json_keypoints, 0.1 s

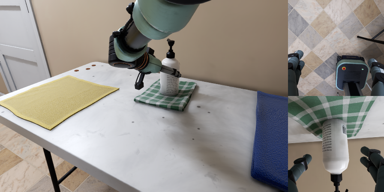R 403 -642 849, 56 -66 -49, 76 65 0, 101, tips 0 -60 146, 12 58 147, -12 59 147. L 544 237 791, 0 0 -100, 0 -100 0, 126, tips 0 75 145, 12 -74 147, -12 -74 147. Camera -177 -426 1078, 86 -22 -47, -25 -97 -2
{"right": {"points": [335.0, -562.9, 908.6, 357.0, -681.5, 849.3, 448.7, -602.9, 849.2], "thumb": [0.0, -59.5, 145.8], "index": [11.5, 58.2, 147.1], "middle": [-11.5, 58.6, 146.9]}, "left": {"points": [544.5, 236.3, 910.7, 544.2, 163.5, 790.6, 544.3, 309.6, 790.9], "thumb": [0.0, 75.2, 145.4], "index": [11.5, -74.1, 146.5], "middle": [-11.5, -74.1, 146.5]}}

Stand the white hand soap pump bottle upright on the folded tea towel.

{"right": {"points": [313.8, -530.0, 917.8, 334.3, -649.9, 859.3, 428.3, -569.4, 858.2], "thumb": [0.0, -60.0, 145.8], "index": [11.5, 59.9, 147.1], "middle": [-11.5, 59.4, 146.8]}, "left": {"points": [544.4, 236.2, 910.9, 544.2, 163.5, 790.7, 544.2, 309.6, 791.1]}}
